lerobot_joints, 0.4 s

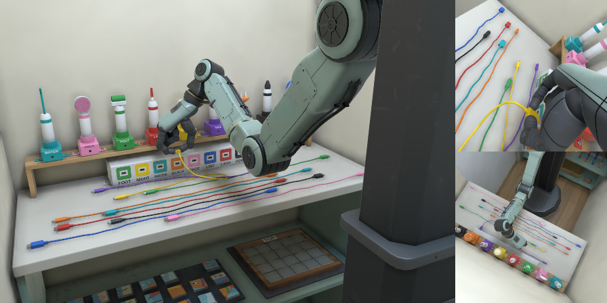R joints -5 35 87 32 -106 -65, 671 160 103, 9 -8 -99, 14 99 -6, 3, tips 22 41 128, 25 71 131, 8 54 76, -13 52 67. Torso joints 664. Base. Camera -456 454 533, 87 -36 -35, -38 -92 -2
{"j1.pos": -5.4, "j2.pos": 35.3, "j3.pos": 87.4, "j4.pos": 32.4, "j5.pos": -105.9, "j6.pos": -64.9, "grip.pos": 3, "thumb_x.pos": 21.9, "thumb_y.pos": 40.5, "thumb_z.pos": 128.4, "index_x.pos": 25.2, "index_y.pos": 71.0, "index_z.pos": 130.6, "middle_x.pos": 8.3, "middle_y.pos": 54.4, "middle_z.pos": 75.5, "ring_x.pos": -13.5, "ring_y.pos": 52.3, "ring_z.pos": 67.5, "t1.pos": 663.7, "forward.pos": 0.0, "left.pos": 0.0, "turn_left.pos": 0.0}

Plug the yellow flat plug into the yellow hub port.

{"j1.pos": -10.8, "j2.pos": 31.4, "j3.pos": 84.8, "j4.pos": 35.2, "j5.pos": -95.2, "j6.pos": -72.1, "grip.pos": 0, "thumb_x.pos": 25.8, "thumb_y.pos": 64.4, "thumb_z.pos": 115.3, "index_x.pos": 28.9, "index_y.pos": 48.0, "index_z.pos": 114.5, "middle_x.pos": 8.4, "middle_y.pos": 54.5, "middle_z.pos": 75.5, "ring_x.pos": -13.5, "ring_y.pos": 52.3, "ring_z.pos": 67.5, "t1.pos": 663.8, "forward.pos": 0.0, "left.pos": 0.0, "turn_left.pos": 0.0}
